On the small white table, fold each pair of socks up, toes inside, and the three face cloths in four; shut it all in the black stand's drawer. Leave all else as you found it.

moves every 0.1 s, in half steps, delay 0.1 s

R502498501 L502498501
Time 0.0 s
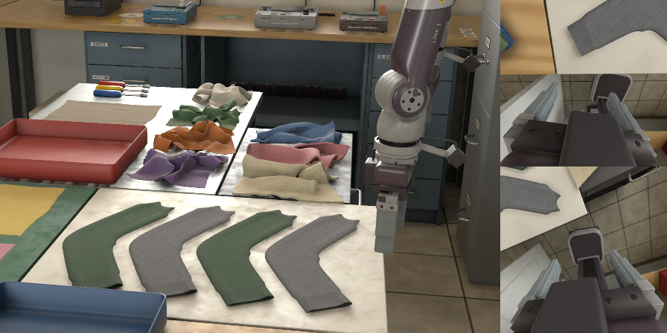C520 R586615627499600500533500595094e620497634 L558632533500600500533500594094e580508539

B503503502
B510510508
R500500500 B521520517
B530530524
B537538530
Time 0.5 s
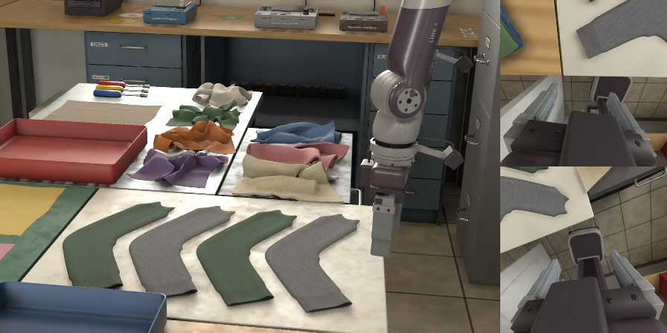C520 R579614622499600500530501596094e614497630 L554631527500600500530500596094e576508535

B542543534
B544545536
B544545535
B539540532
B533533527
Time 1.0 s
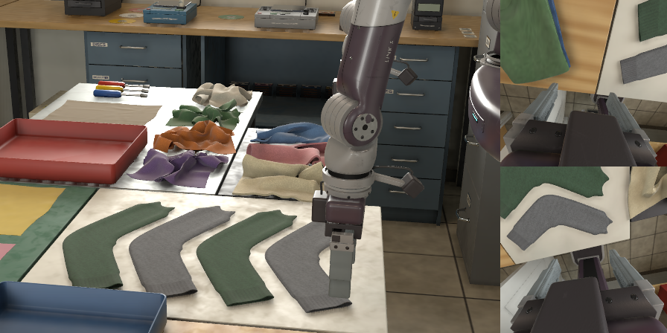C520 R547615595500600500518500598094e583497609 L534632497501600500518500598094e557508510

B525525521
B516515513
hold
hold
hold
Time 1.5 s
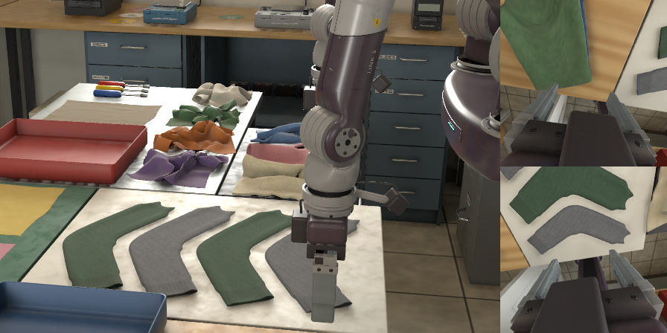C520 R536615583500600500512500599094e568496596 L528632485500600500512500599094e549508496

hold
hold
hold
hold
hold
